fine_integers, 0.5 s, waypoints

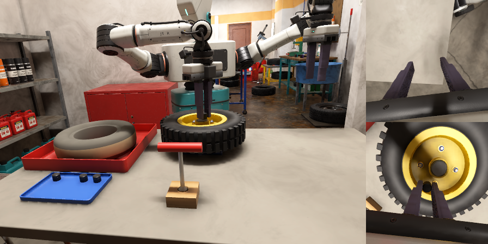R 438 -133 988, -1 -1 -100, -31 95 -1, 20. L 468 283 1078, 0 0 -100, -97 25 0, 62. Base. Camera 1153 -409 1197, -92 26 -29, 29 96 -6
43755,-13330,98811,4930,-30950,155,2042,46837,28295,107776,19286,-24787,-37,6158,0,0,0

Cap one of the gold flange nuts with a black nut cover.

43617,-10887,96291,4994,-30976,23,1453,46831,28253,107792,19287,-24770,-24,6158,-11,0,0
